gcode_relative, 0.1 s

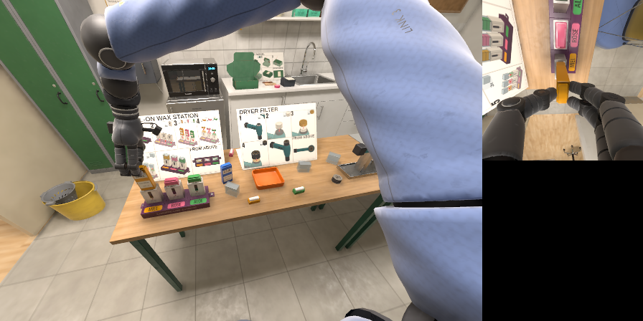R 589 275 203, -8 22 -97, -100 -4 7, 17, tips 0 -20 176, 15 18 178, -15 19 178. Base. Head -8 39. Camera 141 -14 559, 77 -11 -63, -15 -99 0

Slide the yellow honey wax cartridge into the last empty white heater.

G91 G1 X0.0 Y0.2 Z-7.3 A0.0 B0.0 C0.0 S2.3
